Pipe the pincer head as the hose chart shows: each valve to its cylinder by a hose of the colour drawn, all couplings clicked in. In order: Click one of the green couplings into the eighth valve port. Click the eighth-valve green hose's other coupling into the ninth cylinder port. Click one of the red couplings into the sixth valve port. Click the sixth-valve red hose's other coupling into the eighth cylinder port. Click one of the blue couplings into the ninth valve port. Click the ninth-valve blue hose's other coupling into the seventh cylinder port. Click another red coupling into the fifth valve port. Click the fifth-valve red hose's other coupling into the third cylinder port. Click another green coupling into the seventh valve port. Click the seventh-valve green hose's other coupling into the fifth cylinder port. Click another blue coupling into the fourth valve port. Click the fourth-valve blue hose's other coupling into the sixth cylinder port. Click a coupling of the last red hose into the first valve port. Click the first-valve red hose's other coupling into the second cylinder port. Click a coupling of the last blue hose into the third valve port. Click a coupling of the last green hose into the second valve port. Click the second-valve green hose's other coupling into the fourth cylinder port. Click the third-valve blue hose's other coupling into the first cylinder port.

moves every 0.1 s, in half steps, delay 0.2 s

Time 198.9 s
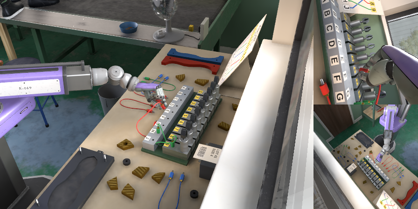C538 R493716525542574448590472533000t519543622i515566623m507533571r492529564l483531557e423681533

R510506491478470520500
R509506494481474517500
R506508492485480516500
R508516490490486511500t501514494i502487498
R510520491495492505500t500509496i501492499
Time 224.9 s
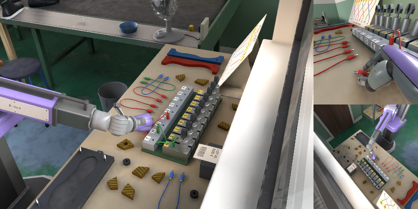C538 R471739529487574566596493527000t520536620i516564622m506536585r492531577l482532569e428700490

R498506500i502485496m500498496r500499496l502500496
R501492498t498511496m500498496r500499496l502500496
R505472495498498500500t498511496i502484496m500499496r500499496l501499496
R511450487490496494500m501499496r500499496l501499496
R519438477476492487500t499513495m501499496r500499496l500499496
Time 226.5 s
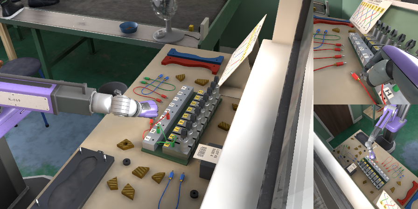C538 R479724522496591541591486540000t516544621i517554620m507533571r492529565l483531557e432681491

R508498515476464477500t499493500i499506501m499503513r500501508
R508498517476460475500i499505501l499501506
R506500517473456473500m500501505r500501503
R506504517471456474500m500501503r500501503l500501502
R506506515471454472500l500501502
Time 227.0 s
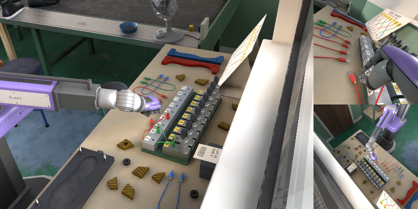C538 R481724526505598521569481570000t515537621i516559622m506536585r492530575l482531566e437679495

R503508514473454471500t500500501i500499500l500501504
R503508512473454471500t500501501
R500508510473458473500
R499508506474460475500t500501500
R497508503477464479500
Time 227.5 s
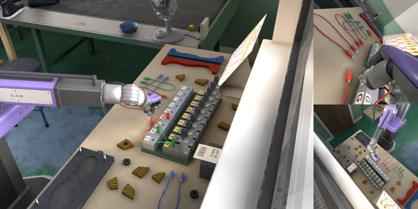C538 R483726529525597503532489594000t515537622i516559622m506536587r492531578l482532570e440678501

R497508503481470482500
R496520501487480489500
R498536500
R500540498
R498532499
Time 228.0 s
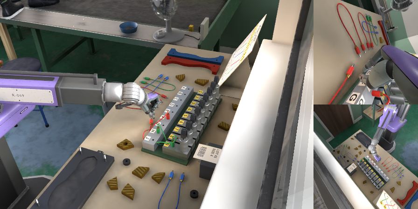C538 R483731529537593496510500599000t515537622i516558622m506536587r492531578l482532570e440681504

R494520499
R486512501
R480510501
R474510502
R464506502
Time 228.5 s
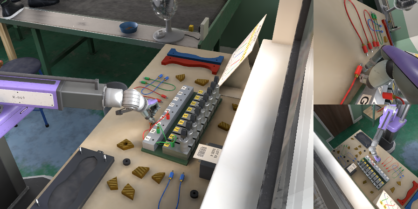C538 R482737529537593496510500599000t514537622i516558622m506536587r492531578l482532570e438686504

R448502506
R438498506
R435498505
R455486502
R482468500t501500500
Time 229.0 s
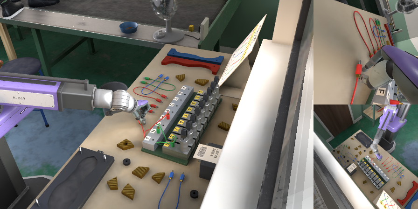C538 R469738531537593496510500599000t514537622i516558622m506536587r492531578l482532570e426687505

R500468500
hold
R500496498
hold
hold
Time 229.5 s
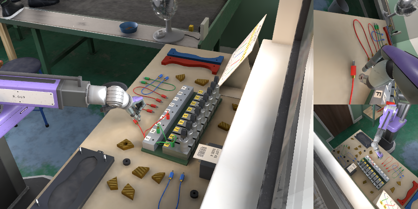C538 R467734531537593496510500599000t515537622i516558622m506536587r492531578l482532570e424683505

R500488498505506505500t500497500i500502500
R501480496509512512500t500494500i499505501
R503476493515518519500t500491500i499508501
R504478491518522523500i499507501
R503482487521526528500
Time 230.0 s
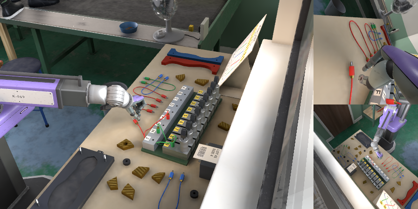C538 R467731530530596499518496598003t515532622i516563622m506536587r492531578l482532570e426681504

R502482483524528531500
R504484481525532535500
R506486480525532535500
R506488480527534535500
R503490479527534537500
